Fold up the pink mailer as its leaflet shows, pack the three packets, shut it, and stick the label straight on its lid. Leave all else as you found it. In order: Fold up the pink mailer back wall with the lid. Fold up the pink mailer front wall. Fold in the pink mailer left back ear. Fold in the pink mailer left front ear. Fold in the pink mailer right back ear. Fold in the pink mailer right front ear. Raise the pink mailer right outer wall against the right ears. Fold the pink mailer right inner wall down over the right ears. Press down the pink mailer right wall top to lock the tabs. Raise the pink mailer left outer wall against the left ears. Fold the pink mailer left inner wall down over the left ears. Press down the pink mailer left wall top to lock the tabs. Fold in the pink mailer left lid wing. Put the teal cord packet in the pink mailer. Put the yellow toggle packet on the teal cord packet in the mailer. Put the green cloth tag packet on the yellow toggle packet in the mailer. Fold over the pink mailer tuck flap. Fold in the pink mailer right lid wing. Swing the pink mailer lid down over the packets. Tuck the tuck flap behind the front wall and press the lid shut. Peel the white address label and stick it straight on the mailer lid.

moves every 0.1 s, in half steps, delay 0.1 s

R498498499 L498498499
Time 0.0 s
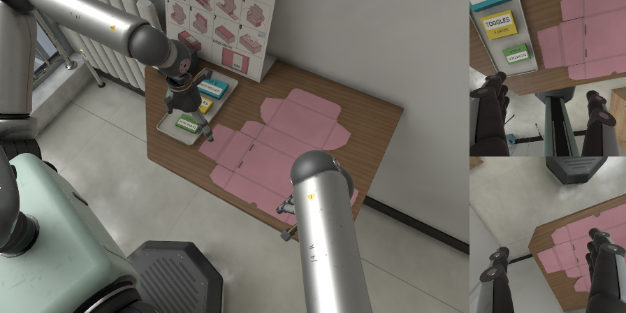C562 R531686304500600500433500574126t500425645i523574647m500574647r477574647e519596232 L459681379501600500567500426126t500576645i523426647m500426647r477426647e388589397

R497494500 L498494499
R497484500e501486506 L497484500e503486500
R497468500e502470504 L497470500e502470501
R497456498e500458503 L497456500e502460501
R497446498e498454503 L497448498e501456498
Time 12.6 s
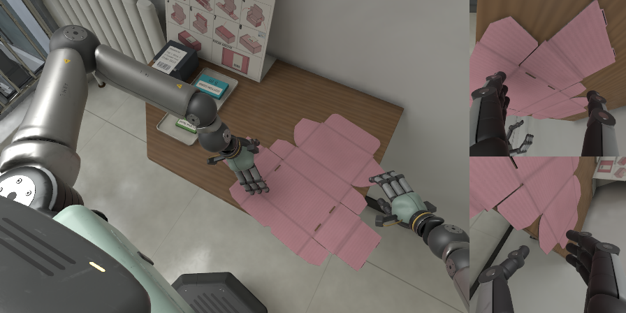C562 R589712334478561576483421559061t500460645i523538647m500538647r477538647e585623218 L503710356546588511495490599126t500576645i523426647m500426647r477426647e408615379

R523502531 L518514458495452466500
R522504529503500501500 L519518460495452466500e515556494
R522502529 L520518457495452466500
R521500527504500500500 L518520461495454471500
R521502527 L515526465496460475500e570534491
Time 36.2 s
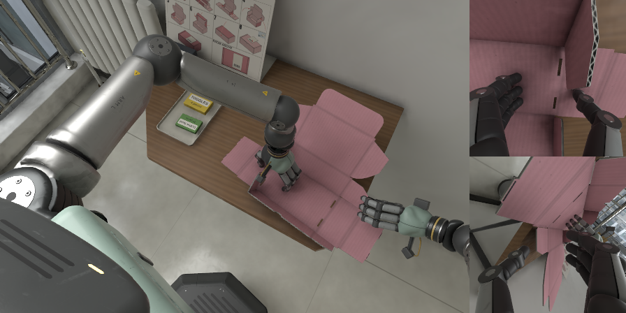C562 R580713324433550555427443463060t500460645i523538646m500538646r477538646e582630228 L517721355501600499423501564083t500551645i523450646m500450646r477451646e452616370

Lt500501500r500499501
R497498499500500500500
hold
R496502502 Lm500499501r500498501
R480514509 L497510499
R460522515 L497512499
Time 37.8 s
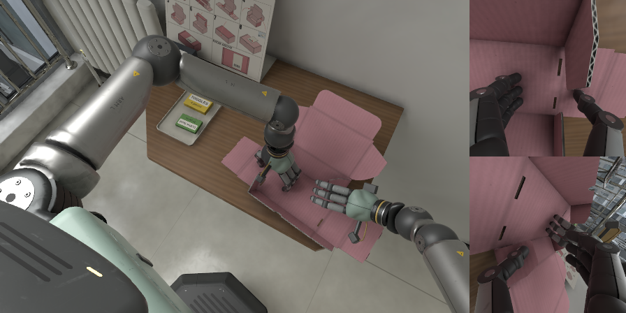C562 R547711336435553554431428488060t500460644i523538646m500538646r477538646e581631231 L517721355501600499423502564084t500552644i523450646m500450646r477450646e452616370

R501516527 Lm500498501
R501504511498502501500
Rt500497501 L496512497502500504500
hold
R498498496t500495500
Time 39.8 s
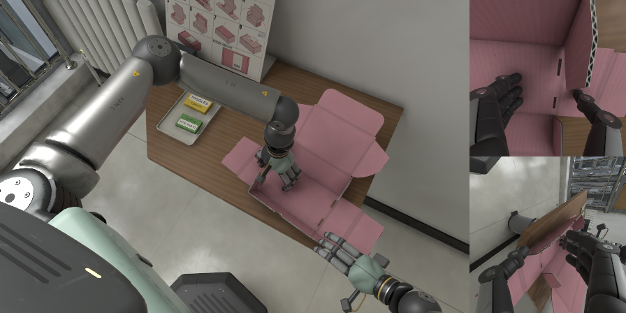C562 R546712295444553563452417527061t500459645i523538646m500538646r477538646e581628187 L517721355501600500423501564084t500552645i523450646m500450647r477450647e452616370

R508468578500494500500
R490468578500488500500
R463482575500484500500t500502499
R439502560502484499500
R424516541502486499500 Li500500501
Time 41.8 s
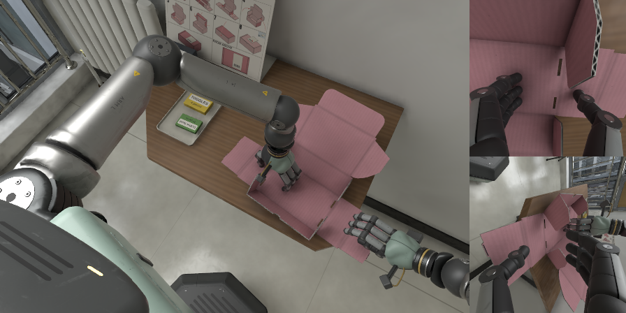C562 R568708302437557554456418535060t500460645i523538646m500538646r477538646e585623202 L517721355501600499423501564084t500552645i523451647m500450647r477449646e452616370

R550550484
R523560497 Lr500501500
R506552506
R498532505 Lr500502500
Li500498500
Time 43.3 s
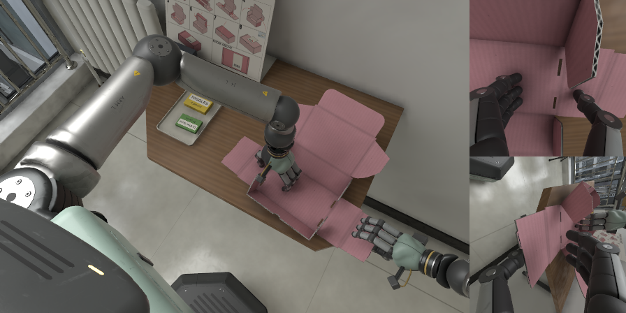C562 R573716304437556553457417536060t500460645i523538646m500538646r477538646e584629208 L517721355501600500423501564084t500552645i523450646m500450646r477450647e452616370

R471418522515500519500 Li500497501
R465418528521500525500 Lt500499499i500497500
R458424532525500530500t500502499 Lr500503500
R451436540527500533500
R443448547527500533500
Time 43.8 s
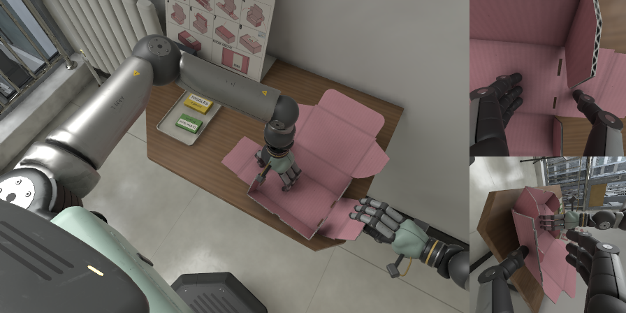C562 R564694311428532561475405521061t500459645i523538646m500538646r477538646e584628202 L517721355502600499423502564083t500551644i523450647m500450647r477450647e452616370

R445468546523500526500t500502500
R454482536516500516500 Lt500501500m500498500
R475492521507500508500 Lt500501501
R490498507502500504500
hold
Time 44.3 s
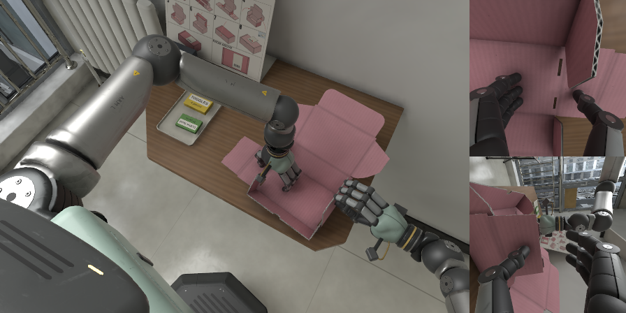C562 R553687320424511564492401507059t500461645i523538646m500538646r477538646e582639205 L517721355502600499423502564083t500551644i523450647m500450647r477450647e452616370

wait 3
Rt500500501
R496502502 Lm500497500
hold
Rt500499500
Lt500502500i500498500r500501501
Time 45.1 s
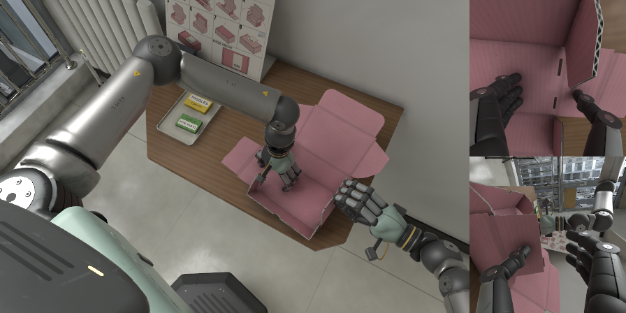C562 R553688320424510564492401506058t500462645i523538646m500538646r477538646e582639205 L517721355501600500423501564083t500551645i523450647m500450646r477450646e452616370

Rt500498500
R509502491497500495500 Lt500506500i500495500m500493500r500498501
R528508476492500489500t500498500 Lt500510500i500490500m500489500r500493501
R545518462482500480500t500498500 Lt500515499i500485499m500485499r500488500
R558536452475500470500 Lt500513499i500482499m500487499r500484500
R555546454474500469500 Li500490499m500495500r500482499
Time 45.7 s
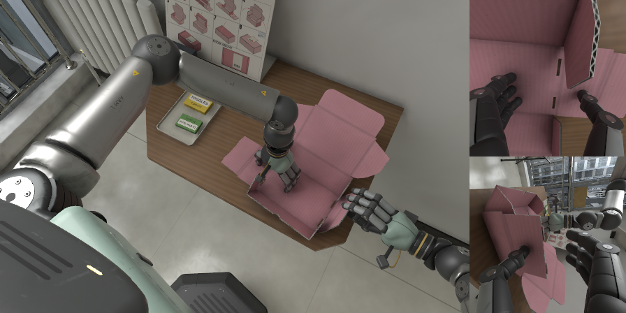C562 R560691314426524562481403515060t500460645i523538646m500538646r477538646e583634203 L517721355502600500423501564106t500561645i523439646m500438646r477448647e452616370

R543550466479500473500 Lt500503500i500499500m500501500r500480498
R524536480486500483500t500501500 L498496496i500504501r500485498
R509516491491500491500 L495470498t500499500
L496438500r500504501
L494416501t500499500i500502500r500509501e491448505
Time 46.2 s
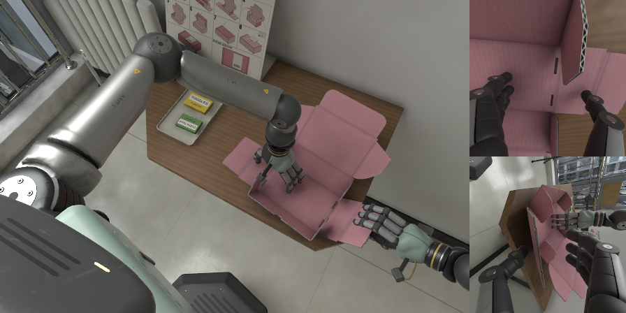C562 R569701307432545557465411529060t500460645i523538646m500538646r477538646e585626203 L517715355500600500423500564111t500565644i523436647m500436646r477428646e451612370

L493414504491492500500e488434502
Re500498509 L494430506476478497500e471456509
L496450509462468498500r500502500
L497474511457464496500
L496488509454462495500
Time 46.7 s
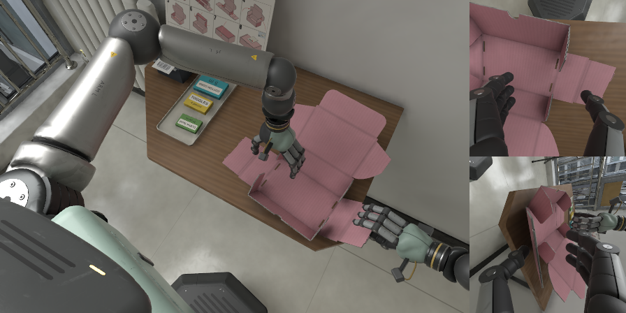C562 R569701307432545557465411529060t500460645i523538646m500538646r477538646e585625203 L516699356503598481413512548111t500565644i523437647m500436646r477437646e445603373

L496490509454462495500
L495490507454460495500
L496490505454460495500
L497492506454462495500
L497496506454462495500
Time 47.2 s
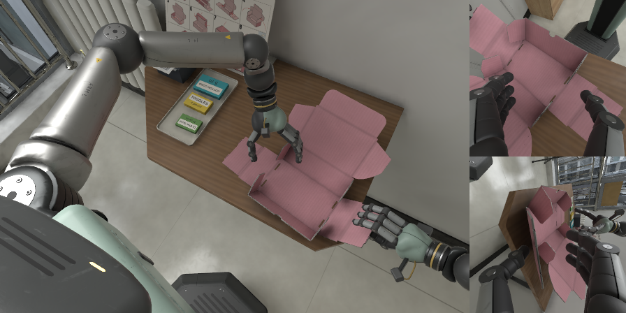C562 R569701307432546557465411529060t500460645i523538646m500538646r477538646e585625203 L516696358524579443404529500111t500565645i523437647m500436646r477437646e429616377

L498498505454460495500
L502500504454462495500
L505502504456462494500
L506506503454460495500
L508506502454460495500
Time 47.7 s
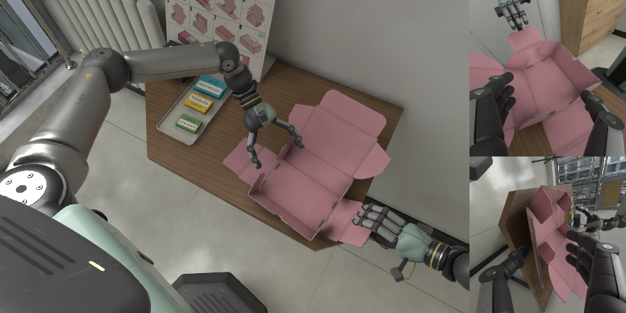C562 R569701307432546557465411529060t500460645i523538646m500538646r477538646e585625203 L518696359547553429412524459110t500565645i523437647m500436646r477437646e418629377

L508508502454460495500
L508506502453460493500
L507506501456460494500
L504506500466468496500
L503502501482484496500
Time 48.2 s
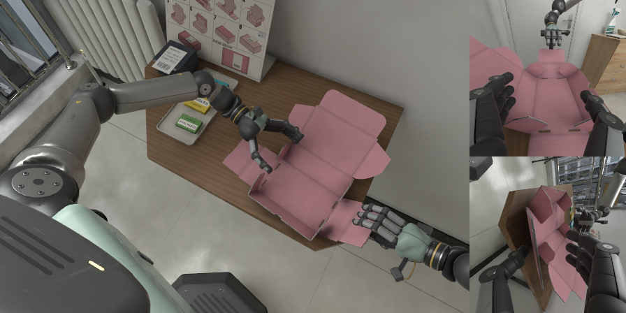C562 R569701307432546557465411529060t500460645i523538646m500538646r477538646e585625203 L521697361574521436434502425110t500565645i523437647m500436646r477437646e404649370

L500498500
L499498498500500500500
L498500496
hold
hold
R498496496
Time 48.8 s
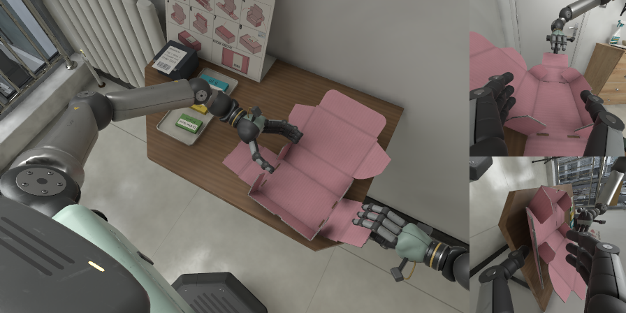C562 R569701307432546557465411529060t500460645i523538646m500538646r477538646e585625203 L521697361576518438437500422110t500565645i523437647m500436646r477437646e401653368

L496500497
hold
hold
hold
L504512503t500501500i500499500r500499500
L507526505
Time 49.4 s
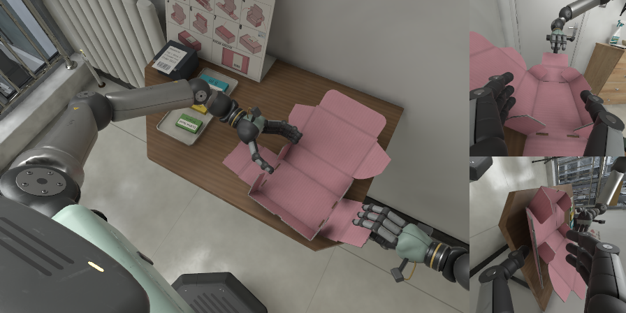C562 R569701307432546557465411529060t500460645i523538646m500538646r477538646e585625203 L521698361576518438437500422110t500565645i523437647m500436646r477437646e402653368

L505526502498500501500
L502520499
L499510498
hold
hold
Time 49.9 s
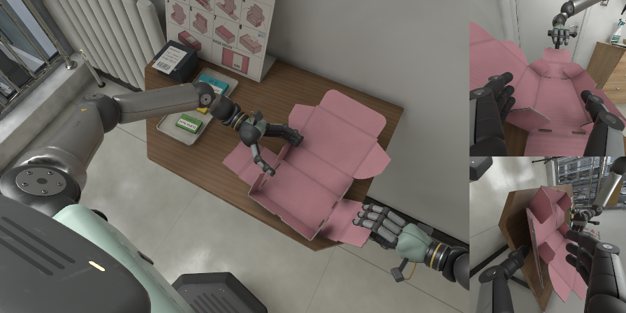C562 R569701307432546557465411529060t500460645i523538646m500538646r477538646e585625203 L522703361576517438437499422111t500565645i523436647m500436646r477436646e405655367

hold
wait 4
L500502500
L500504500
L499502498
hold
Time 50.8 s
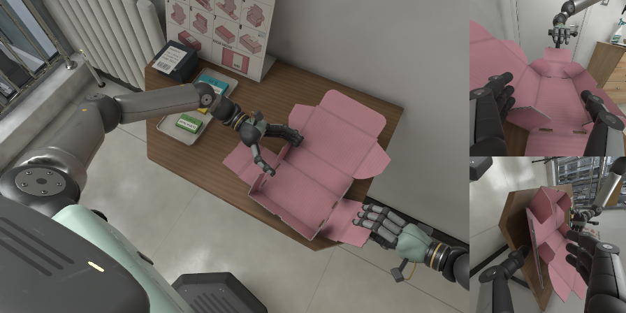C562 R569701307432546557465411529060t500460645i523538646m500538646r477538646e585625203 L522704362576518438437499422111t500565645i523436647m500436646r477436646e405655367

hold
R488480507510500510500 L497502499
R474464519519500522500 L496502497
R456472533527500533500 L493500492501500497500
R446488543536500542500 L488498486503500496500
R458506532541500546500 L482496480504502498500r500501501
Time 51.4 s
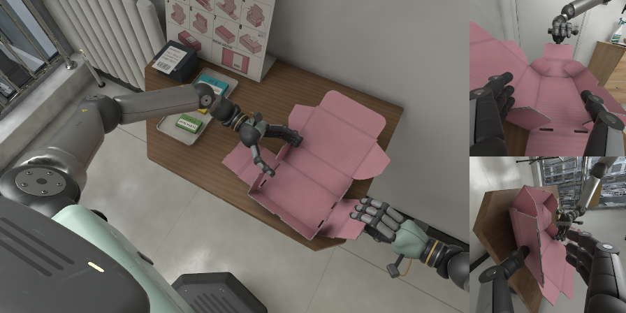C562 R563695311426528561479404518060t500460645i523538646m500538646r477538646e583632203 L522704361577517438437500422111t500565645i523436647m500436646r477436646e405655367

R476522515539502547500 L479494477504502498500
R491550500526502531500 L478496476
R495570498 L479498473r500501500
R490550507489500483500 L480498472497500499500
R483526511470500466500 L481502474496500502500
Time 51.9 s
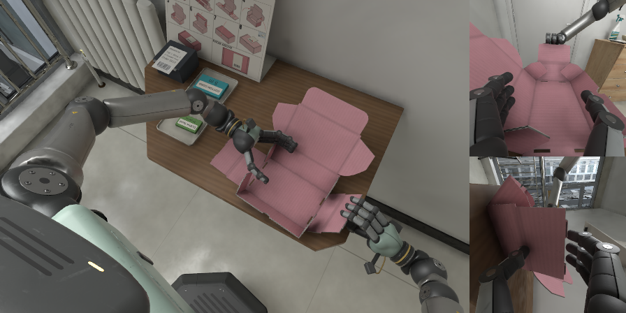C562 R558704316424488564509401492060t500460645i523538646m500538646r477538646e573657211 L517704356576518438437503423111t500566645i523436647m500436646r477436647e397655366

R492506507478502471500 L481504478495498503500
L482508480496498502500
L485514485503502496500
L488520491510504490500
L493522495512504489500r500502500
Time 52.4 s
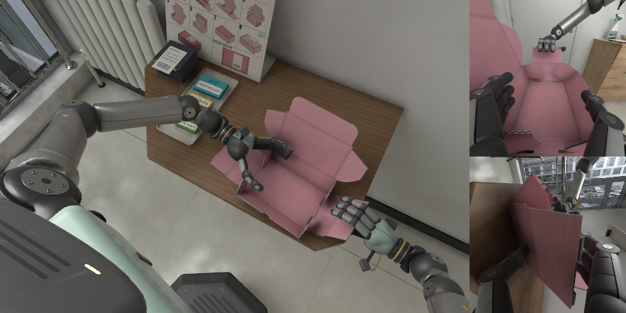C562 R556708317424510564492401506060t500460645i523538646m500538646r477538646e578648211 L513704350577518438437505423111t500566645i523436647m500436646r477436646e392656364

L495520496509502491500
L496518497504502495500
hold
Lt500499501
hold
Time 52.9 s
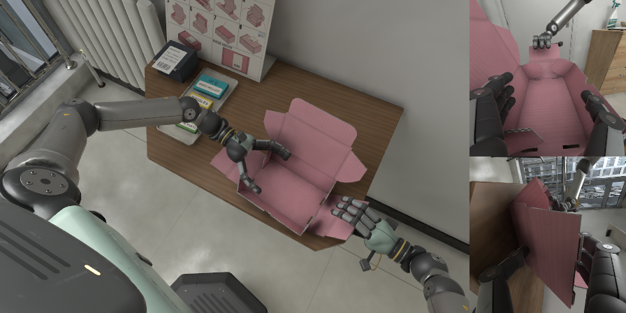C562 R556708318424510564492401506060t500460645i523538646m500538646r477538646e578648211 L512706350576519438435516426111t500566645i523436647m500436646r477437646e392655364

Lr500501501
R497498499
L494510497493498499500t500497500i500503500m500504501r500505501
L489510492494496501500t500494500i500506500m500508501r500509501
L488508491494494501500t500491499i500509500m500511500r500512500
